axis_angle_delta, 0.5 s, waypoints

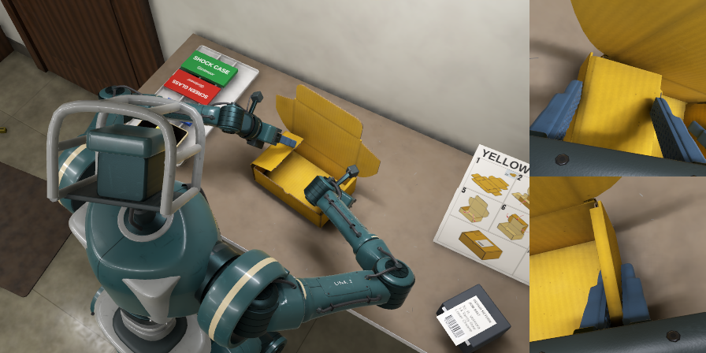R 522 -117 35, 54 -1 -84, -2 -100 0, 9. L 530 106 101, 57 -33 -75, -2 -92 39, 69. Base. Camera -171 -498 1366, 38 37 -84, 65 -76 -4

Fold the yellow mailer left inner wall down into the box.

right position: 0.1 0.1 -0.4; rotation: 0.23 -0.97 0.02 1.0; gripper: 0.0
left position: -0.1 0.9 -1.0; rotation: -0.80 0.59 -0.04 3.4; gripper: 9.0
base: 0.0 0.0 0.0
